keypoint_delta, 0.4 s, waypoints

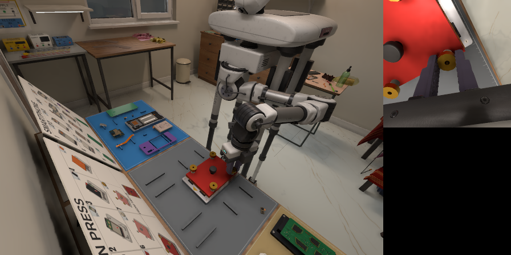R 180 497 416, 0 100 0, 91 0 41, 23. Base. Camera 556, 4 61 79, 100 -7 0

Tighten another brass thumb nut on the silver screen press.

R499500500487499496514499506 B500500500
